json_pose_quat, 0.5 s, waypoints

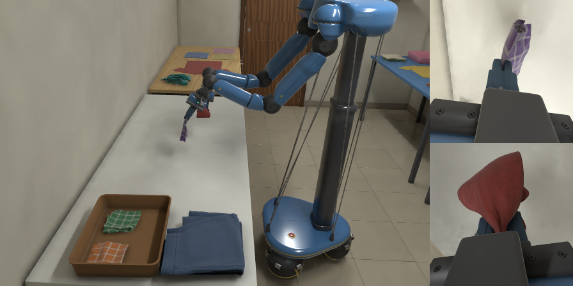R 637 -70 167, 13 0 -99, 99 -1 13, 18. L 703 142 220, 52 0 -85, -85 0 -52, 3. Base. Camera 474 1858 950, 4 -89 -45, -100 -6 2
{"right": {"position": [0.637, -0.070, 0.167], "rotation": [0.048, 0.709, 0.702, 0.048], "gripper": 0.018}, "left": {"position": [0.703, 0.142, 0.220], "rotation": [0.191, -0.680, 0.682, -0.191], "gripper": 0.003}, "base": [0.000, 0.000, 0.000]}

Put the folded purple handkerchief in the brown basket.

{"right": {"position": [0.638, -0.069, 0.167], "rotation": [0.048, 0.708, 0.703, 0.047], "gripper": 0.009}, "left": {"position": [0.704, 0.142, 0.220], "rotation": [0.190, -0.680, 0.682, -0.191], "gripper": 0.000}, "base": [0.004, 0.018, 0.000]}
